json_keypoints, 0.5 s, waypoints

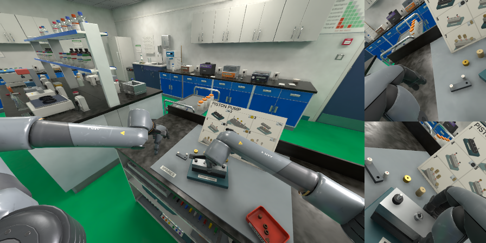R 561 73 75, 0 -3 -100, 99 15 0, 35, tips 17 21 124, 26 72 125, 6 72 124, -15 72 121. L 515 316 172, 1 -1 -100, -99 -12 -1, 96, tips 17 13 122, 29 -106 123, 6 -107 125, -13 -40 67. Base. Camera 132 36 584, 78 34 -52, 40 -92 0
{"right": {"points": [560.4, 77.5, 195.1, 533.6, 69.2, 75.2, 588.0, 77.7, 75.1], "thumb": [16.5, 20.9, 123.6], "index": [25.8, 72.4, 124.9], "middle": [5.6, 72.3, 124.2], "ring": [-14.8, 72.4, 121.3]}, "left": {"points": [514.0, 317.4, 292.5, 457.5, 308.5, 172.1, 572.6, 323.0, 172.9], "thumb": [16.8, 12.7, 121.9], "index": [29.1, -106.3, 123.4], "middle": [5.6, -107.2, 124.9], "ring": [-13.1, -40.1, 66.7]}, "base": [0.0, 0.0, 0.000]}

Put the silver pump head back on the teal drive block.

{"right": {"points": [559.3, 77.3, 184.4, 539.9, 70.2, 64.5, 579.6, 76.3, 64.4], "thumb": [22.5, 66.9, 103.6], "index": [23.8, 45.4, 114.9], "middle": [5.6, 56.3, 117.9], "ring": [-16.9, 66.4, 120.0]}, "left": {"points": [514.2, 317.5, 292.4, 457.9, 308.6, 172.1, 572.5, 323.0, 172.8], "thumb": [16.8, 11.7, 122.9], "index": [29.1, -105.3, 124.4], "middle": [5.6, -105.2, 124.9], "ring": [-13.1, -40.1, 66.8]}}
